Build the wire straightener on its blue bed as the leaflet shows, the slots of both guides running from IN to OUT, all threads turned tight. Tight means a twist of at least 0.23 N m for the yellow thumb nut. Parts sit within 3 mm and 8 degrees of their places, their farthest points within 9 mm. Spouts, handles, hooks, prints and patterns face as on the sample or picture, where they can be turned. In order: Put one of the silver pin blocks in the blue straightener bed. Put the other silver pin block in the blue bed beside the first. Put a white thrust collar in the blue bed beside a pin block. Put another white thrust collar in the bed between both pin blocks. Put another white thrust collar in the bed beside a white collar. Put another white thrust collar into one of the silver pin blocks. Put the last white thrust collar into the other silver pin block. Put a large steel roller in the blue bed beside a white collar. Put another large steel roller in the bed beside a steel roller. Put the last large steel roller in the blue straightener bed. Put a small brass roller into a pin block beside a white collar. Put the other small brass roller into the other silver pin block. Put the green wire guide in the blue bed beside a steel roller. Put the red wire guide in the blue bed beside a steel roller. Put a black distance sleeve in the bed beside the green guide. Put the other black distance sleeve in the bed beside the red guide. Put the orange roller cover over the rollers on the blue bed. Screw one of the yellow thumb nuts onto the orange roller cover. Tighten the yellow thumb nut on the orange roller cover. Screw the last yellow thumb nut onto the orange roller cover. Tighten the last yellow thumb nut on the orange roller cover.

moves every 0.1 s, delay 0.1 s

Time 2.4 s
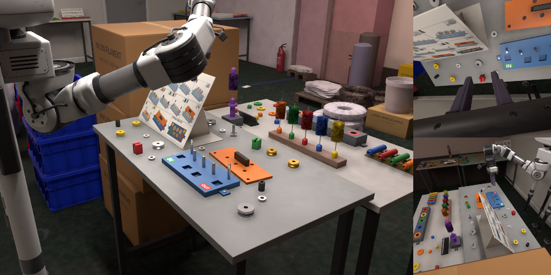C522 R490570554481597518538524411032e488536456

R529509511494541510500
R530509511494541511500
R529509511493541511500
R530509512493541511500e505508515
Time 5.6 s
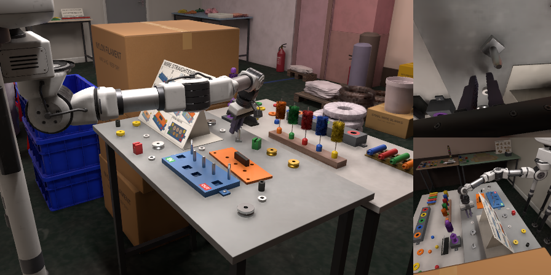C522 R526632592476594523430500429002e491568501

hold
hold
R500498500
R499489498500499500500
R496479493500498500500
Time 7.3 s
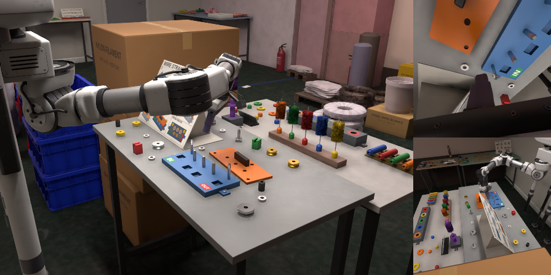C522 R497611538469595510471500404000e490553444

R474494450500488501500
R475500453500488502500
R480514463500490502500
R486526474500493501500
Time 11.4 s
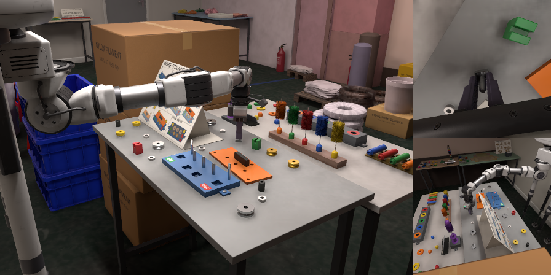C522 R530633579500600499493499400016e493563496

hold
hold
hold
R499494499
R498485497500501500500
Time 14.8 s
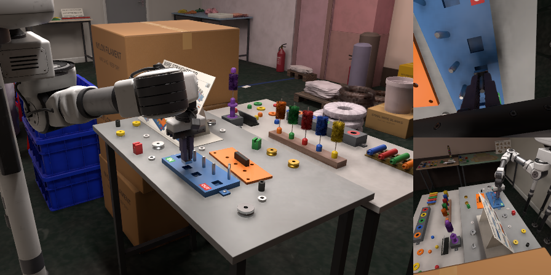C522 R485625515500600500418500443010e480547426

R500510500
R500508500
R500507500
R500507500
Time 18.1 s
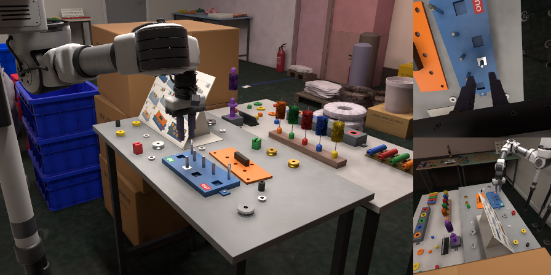C522 R485607515500600500418500443025e481526426

B510508500
B522517500
B533526500
B540532501
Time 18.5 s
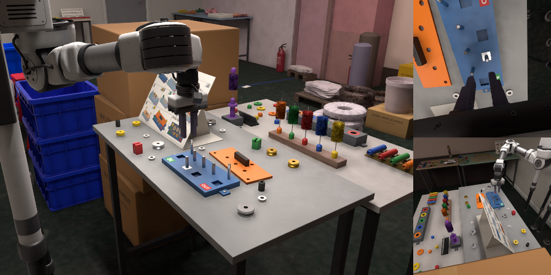C522 R488607525500600500418500443025e484526436

B541534501
R500500500 B537530500
B529523500
B517514500
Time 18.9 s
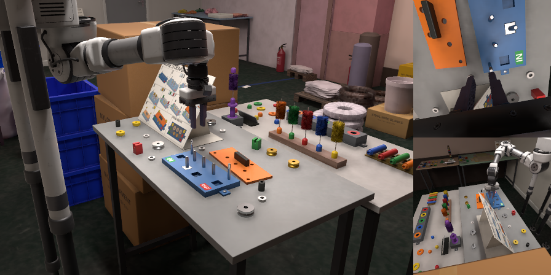C522 R495607545500600500418500443025e490526455

hold
hold
hold
hold
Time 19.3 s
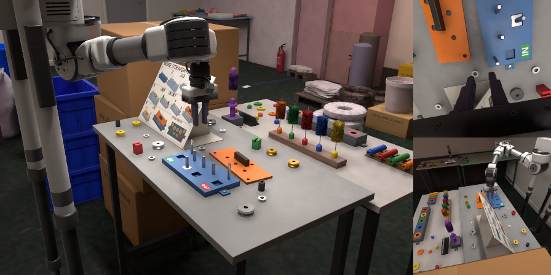C522 R495607546500600500418500443025e491526457

hold
hold
hold
hold
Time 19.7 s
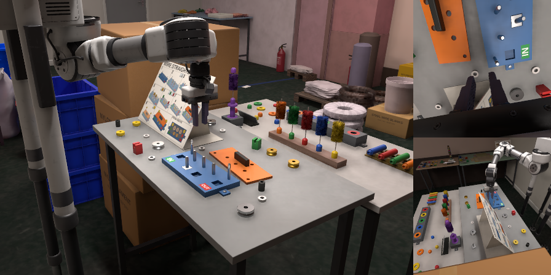C522 R495607546500600500418500443025e491526457

R510499505500500500508
R522497509
R536497515500499500500
R546498519
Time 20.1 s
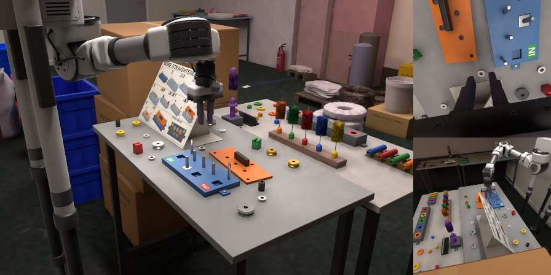C522 R504606549500600500418500442033e493527461

R551498522500499500500
R552498523500499500500
R551498525
R547499530500499499500
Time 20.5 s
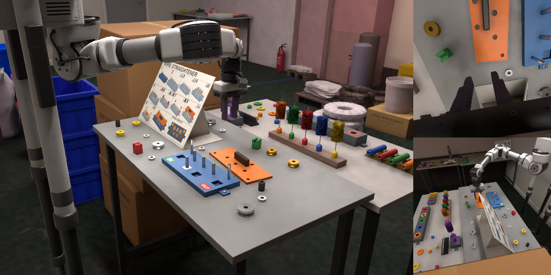C522 R525606559499600500419499441033e499530473

R533502541500498499500
R517505550
R502506556501499499500
R493507557501499499500
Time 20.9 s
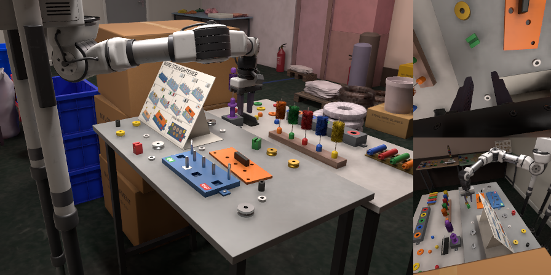C522 R534607578499600500420499440033e505534493

R483507555500499499500
R476508552500499500500e500510545
R471508549500499500500e498511542
R469509547
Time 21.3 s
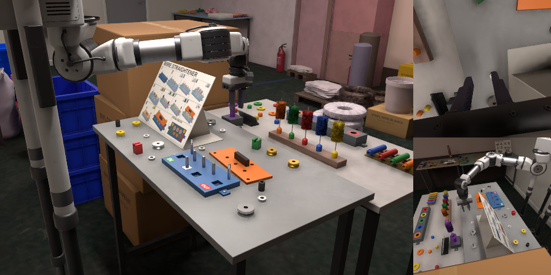C522 R525611601499600499421499438033e505537513

R467508546501498499500
R466509546
R467508547500499500500
R467508547500499500500
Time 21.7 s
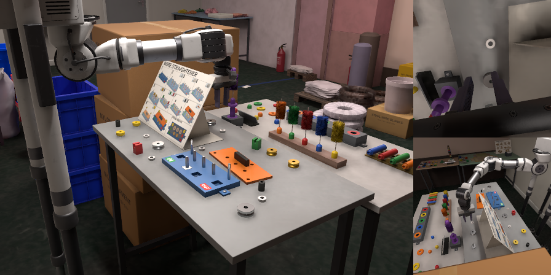C522 R512614620500600500422500437033e502540531

R467508546
R468508546500499500500
R469508544500499500500
R472510540
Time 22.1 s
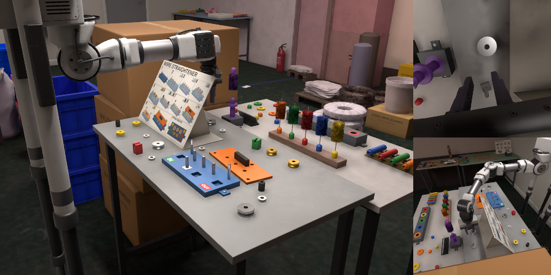C522 R498618640500600499423499436033e493544550

R480511528501499500500
R488510517
R495506507
hold
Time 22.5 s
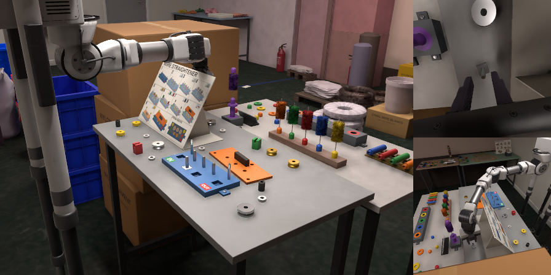C522 R492622648500600500424500435033e487547559

hold
hold
R500510500
R499519500
R499524500
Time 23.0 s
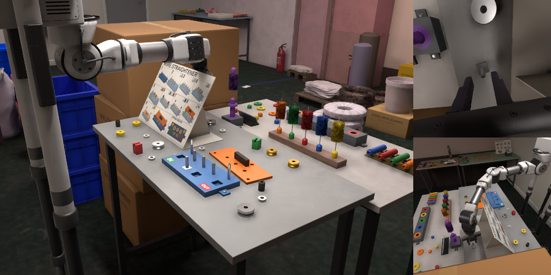C522 R492624648500600500424500435033e487549559

R500522501500500500483
R500515500
R500507500
hold
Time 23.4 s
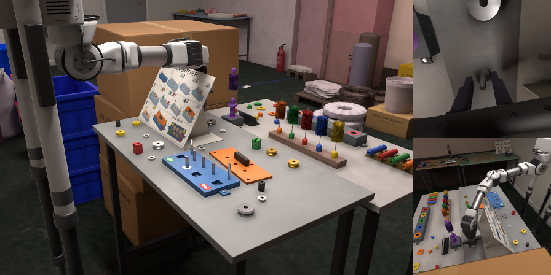C522 R492632648500600500424500435017e486552560

hold
R500500500500500500484
hold
hold
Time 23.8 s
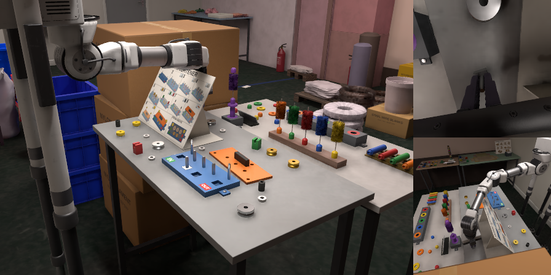C522 R492632648500600500424500435010e486552560

hold
R500498500
R500489500
R501478498
R507471488
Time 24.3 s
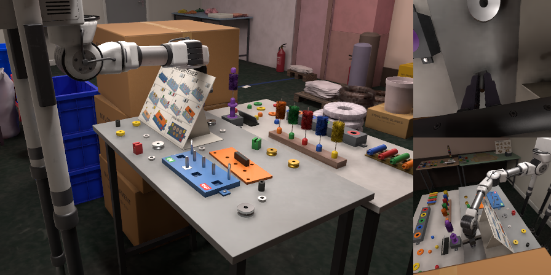C522 R492628648500600500424500435010e487550559

R515471476500501500500
R523480464500502500500
R526489456499502500500
R528495453499502500500
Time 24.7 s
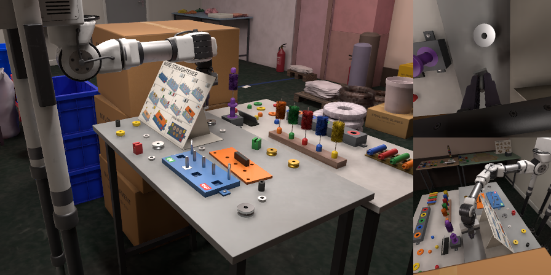C522 R500619634500600500423500437010e496543544

R529496452500502501500
R529497452500502501500
R529496453500503500500
R529496453
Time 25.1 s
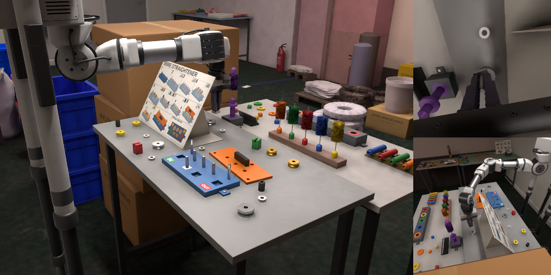C522 R512618614500600500420500439010e503540525

R529496453499502500500
R529497453499503500500
R529497453e504500459
R528496452500502500500e502500458
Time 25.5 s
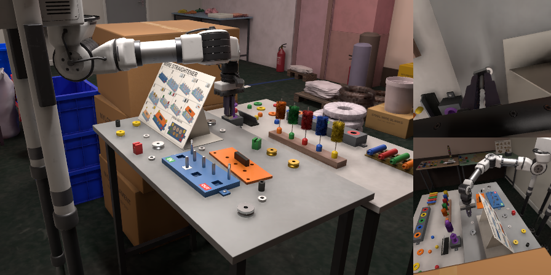C522 R524616594500600500419500442010e506539506

R525496452500502500500e499496457
R516496450500503500500
R504496448500503500500
R490496448
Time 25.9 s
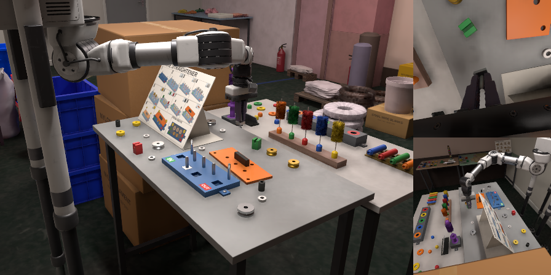C522 R531615573500600500416500445010e504536487

R479496450499502500500
R473496452499503501500
R472496452
R472497452500502501500
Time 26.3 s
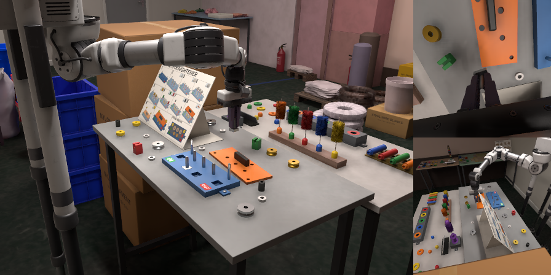C522 R521613552500600500415500448010e497531466

R473497452500503500500
R473496452
R472496452499502500500
R472496452499502501500e464493458
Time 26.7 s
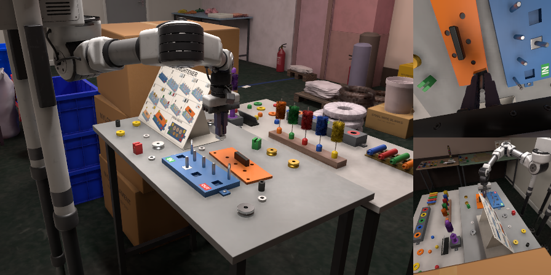C522 R509611532501600500413501451010e484526447

R473497452500503501500
R473498452
R474501454500502500500
R478512462
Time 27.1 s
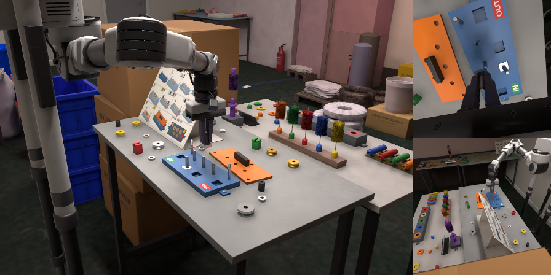C522 R497611512500600501411501454010e465524431

R484523472499502501500
R492525485
R497520494500500500500
R500511499
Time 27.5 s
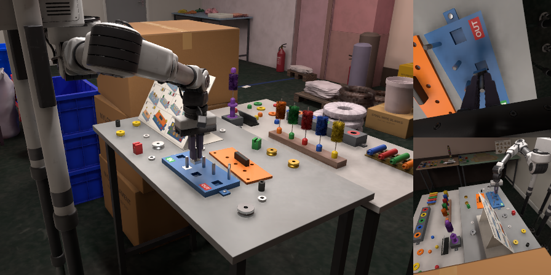C522 R493620504500600500411500455010e458528426

hold
R500500500
hold
R500501500
R500506500500501500500
R500512500
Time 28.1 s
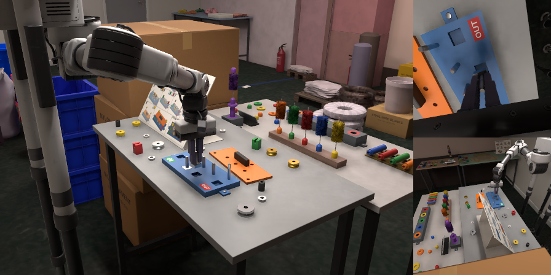C522 R493621504500600500411500455010e459529426

R501515500
R501514500
R500510500
R500507500
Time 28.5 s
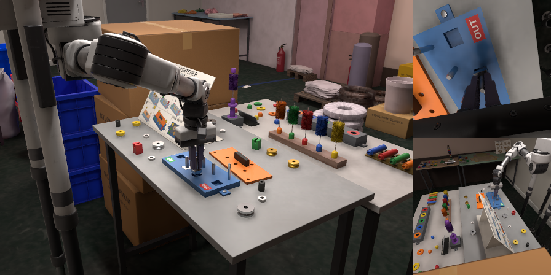C522 R493627504500600500410500455010e461533426

R501507500
R500508500
hold
hold
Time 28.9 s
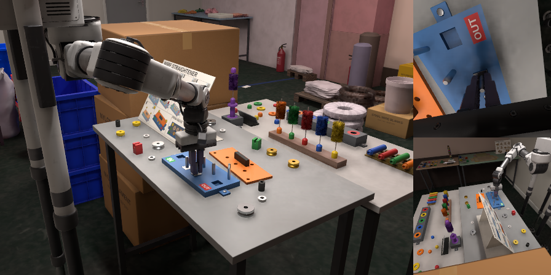C522 R493630504500600500410500455010e461534426

hold
R500500500500500500510
R500500500500500500508
hold
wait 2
